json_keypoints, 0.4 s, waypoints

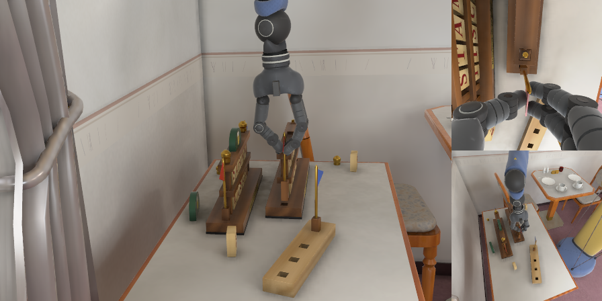R 721 -312 184, -7 2 -100, -95 30 7, 0, tips 0 -10 176, 15 9 177, -15 9 178. Base. Camera 978 855 541, -10 -95 -29, -99 12 -5
{"arm": {"points": [729.4, -314.2, 304.0, 730.6, -314.9, 183.6, 711.6, -308.8, 185.0], "thumb": [0.0, -9.9, 175.7], "index": [15.2, 8.8, 177.4], "middle": [-15.2, 9.1, 177.6]}, "base": [0.0, 0.0, 0.000]}

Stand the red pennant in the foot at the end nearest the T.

{"arm": {"points": [736.2, -319.9, 297.2, 734.9, -319.0, 176.8, 716.0, -312.5, 178.7], "thumb": [0.0, 7.7, 167.0], "index": [15.2, -4.1, 171.6], "middle": [-15.2, -5.4, 171.2]}, "base": [0.1, 0.0, 0.000]}
